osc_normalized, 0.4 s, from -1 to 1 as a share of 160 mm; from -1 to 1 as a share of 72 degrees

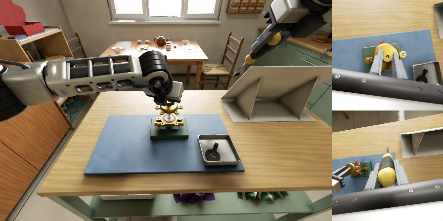R 481 -303 372, 58 1 -82, 2 -100 0, 29. L 525 -59 179, 52 -24 -82, -42 -91 0, 20. Base. Head -6 40. Camera 125 -9 476, 76 -7 -65, -10 -100 0

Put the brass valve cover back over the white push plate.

[0.000, 0.000, 0.000, 0.000, 0.000, 0.000, 0.66, 0.011, -0.015, -0.075, 0.000, 0.000, 0.000, 1.00, 0.000, 0.000, 0.000, 0.000, 0.000]
